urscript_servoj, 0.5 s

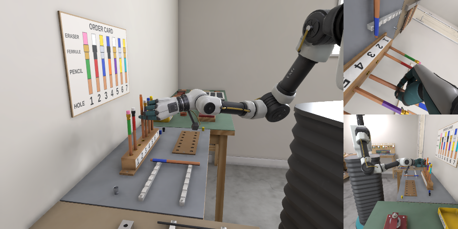R joints -2 32 105 24 -20 -74, 552 -406 1032, 82 -52 -21, 54 84 1, 0, tips 15 35 124, 16 56 126, 6 45 67, -10 41 60, -22 40 54. Torso joints 439. Base. Camera 612 414 1254, -20 -95 -26, -98 21 -1
servoj([-0.0377, 0.5534, 1.8333, 0.4175, -0.3486, -1.2900])
rq_move(254)
set_thumb([0.015, 0.035, 0.124])
set_index([0.016, 0.056, 0.126])
set_middle([0.006, 0.045, 0.067])
set_ring([-0.010, 0.041, 0.060])
set_little([-0.022, 0.040, 0.054])
set_torso([0.439])
set_base([0.000, 0.000, 0.0000])

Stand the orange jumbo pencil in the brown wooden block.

servoj([-0.0355, 0.5454, 1.8173, 0.4397, -0.3206, -1.2973])
rq_move(255)
set_thumb([0.015, 0.041, 0.124])
set_index([0.017, 0.050, 0.124])
set_middle([0.006, 0.044, 0.067])
set_ring([-0.010, 0.042, 0.060])
set_little([-0.021, 0.040, 0.054])
set_base([0.000, 0.000, 0.0003])
